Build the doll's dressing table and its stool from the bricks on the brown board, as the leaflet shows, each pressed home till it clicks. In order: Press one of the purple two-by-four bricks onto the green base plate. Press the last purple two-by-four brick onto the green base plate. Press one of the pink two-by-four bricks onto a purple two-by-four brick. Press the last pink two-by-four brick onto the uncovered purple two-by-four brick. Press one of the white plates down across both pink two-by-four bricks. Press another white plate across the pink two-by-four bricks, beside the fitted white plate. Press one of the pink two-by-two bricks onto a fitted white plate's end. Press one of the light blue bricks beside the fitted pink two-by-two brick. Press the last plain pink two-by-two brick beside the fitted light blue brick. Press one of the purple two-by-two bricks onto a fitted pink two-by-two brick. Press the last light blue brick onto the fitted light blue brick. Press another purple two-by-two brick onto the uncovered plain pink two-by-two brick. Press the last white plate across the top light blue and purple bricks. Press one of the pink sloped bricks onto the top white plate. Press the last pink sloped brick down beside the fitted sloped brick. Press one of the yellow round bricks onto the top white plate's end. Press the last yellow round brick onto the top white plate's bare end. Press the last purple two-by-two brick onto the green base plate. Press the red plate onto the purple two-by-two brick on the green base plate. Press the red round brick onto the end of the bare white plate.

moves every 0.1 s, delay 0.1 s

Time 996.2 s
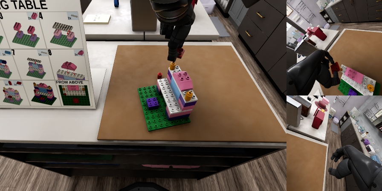C553 R576522330500600500537500593027t515525625i524567625m506568626r490540566l478539559e618509257 L521560329500600501466501406016t517475607i518433608m506455563r490457556l478459551e433510296 E502542

L472523470500465500500
L473532470499467500500
L477542475499471501500e516497501
L484550481499480501500e520505507
L491550489499488501500
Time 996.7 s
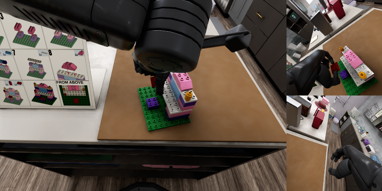C553 R576523330500600500537500593027t515525625i524567625m506568626r490540566l478539559e618509258 L509575316500600501518501402016t517475607i518433608m506455563r490457556l478459551e436504292 E502542

L496540495499495500500
L498526498
L499511499
hold
hold
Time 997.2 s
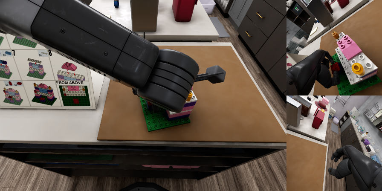C553 R576523330500600500537500593027t515525625i524567625m506568626r490540566l478539559e618509257 L507590314499600500525500403016t517475607i518433608m506455563r490457556l478459551e442509297 E502542

L499499499
hold
hold
hold
L499499500
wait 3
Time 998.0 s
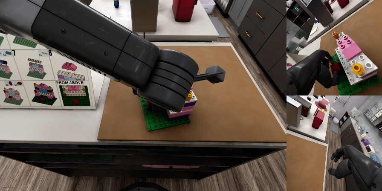C553 R576523330500600500537500593027t515525625i524567625m506568626r490540566l478539559e618509257 L507590314499600500525500403016t517475607i518433608m506455563r490457556l478459551e442509297 E502542

L500501499499500499500
L500503500498500498500t502487495l500499500
L499505500
L499505500t502485494i502514493
L499505499t501483493i502516492
L499507499
